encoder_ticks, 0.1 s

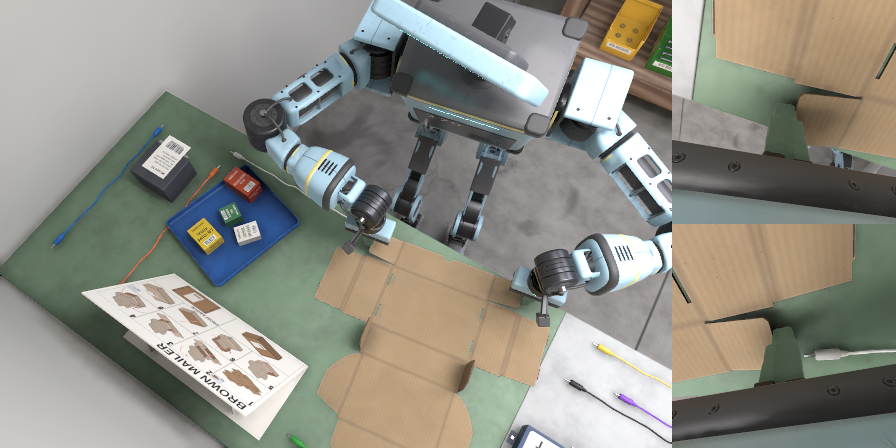R joints 119 33 -95 113 89 -86 79, 447 -118 24, -1 -1 -100, 1 -100 1, 0. L joints 101 60 -73 119 82 -95 58, 445 283 24, 1 0 -100, 0 -100 0, 0. Torso joints 386. Base. Camera 908 50 1232, -36 -20 -91, -40 92 -5
3408,2429,962,3332,3061,1070,2946,0,3194,2727,1217,3402,2986,962,2704,0,386,0,0,2048

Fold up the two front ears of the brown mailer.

3424,2416,985,3330,3086,1057,2956,0,3216,2710,1234,3410,3012,939,2728,0,386,0,0,2048
